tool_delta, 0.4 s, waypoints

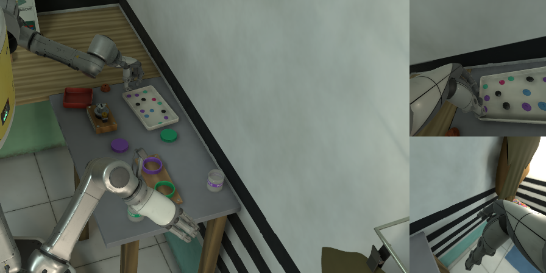R 60 1148 941, 30 87 40, 80 0 -60, 104, tips 9 -10 133, 25 112 135, 7 113 135, -11 113 131. L -105 1323 1683, 17 98 -12, -57 0 -82, 6, tips 17 -35 122, 19 -67 124, 7 -47 80, -11 -43 71. Camera 2162, 8 67 74, 99 -12 0

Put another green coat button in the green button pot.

R500500500 L511500523500500500499t500501500i500500500m500501500r500500500
